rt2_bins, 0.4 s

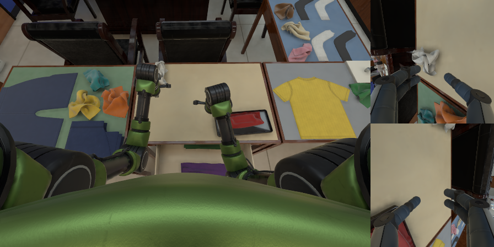R 506 -121 947, 72 0 -70, 70 1 72, 46, tips 0 -32 146, 12 31 147, -12 31 147. L 598 155 935, 68 0 -73, -73 1 -68, 46, tips 0 32 145, 12 -31 147, -12 -31 147. Base. Head 0 69. Camera 88 0 1638, 36 0 -93, 0 -100 0

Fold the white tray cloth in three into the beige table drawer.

0 128 128 128 128 128 128 162 128 128 128 128 128 128 128 128 128 156 138 114 134 147 118 162 128 128 128 128 128 128 128 128 128 128 128 128 128 128
